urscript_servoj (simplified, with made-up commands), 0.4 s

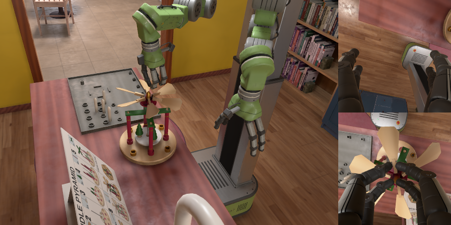R joints -40 35 54 16 64 -148 1, 484 160 299, -13 -5 -99, -18 98 -2, 5, tips 18 -11 146, 18 9 146, -18 10 146, -18 -9 146. L joints 50 -25 95 46 67 -156 123, 334 498 279, 0 1 -100, 27 -96 -1, 126, tips 18 74 147, 18 -74 147, -18 -74 147, -18 74 147. Torso joints 839. Base. Camera 810 1034 879, -32 -72 -61, -93 38 4
right: servoj([-0.7015, 0.6182, 0.9501, 0.2706, 1.1112, -2.5902, 0.0214])
right: rq_move(246)
right: set_thumb([0.018, -0.011, 0.146])
right: set_index([0.018, 0.009, 0.146])
right: set_middle([-0.018, 0.010, 0.146])
right: set_ring([-0.018, -0.009, 0.146])
left: servoj([0.8699, -0.4395, 1.6627, 0.8055, 1.1632, -2.7173, 2.1420])
left: rq_move(0)
left: set_thumb([0.018, 0.074, 0.147])
left: set_index([0.018, -0.074, 0.147])
left: set_middle([-0.018, -0.074, 0.147])
left: set_ring([-0.018, 0.074, 0.147])
set_torso([0.839])
set_base([0.000, 0.000, 0.0000])

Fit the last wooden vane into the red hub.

right: servoj([-0.7004, 0.6066, 0.9811, 0.2706, 0.9594, -2.4359, 0.3223])
right: rq_move(208)
right: set_thumb([0.018, -0.020, 0.146])
right: set_index([0.018, 0.020, 0.147])
right: set_middle([-0.018, 0.019, 0.146])
right: set_ring([-0.018, -0.019, 0.147])
left: servoj([0.8694, -0.4389, 1.6618, 0.8055, 1.1628, -2.7169, 2.1421])
set_base([0.000, 0.000, 0.0004])
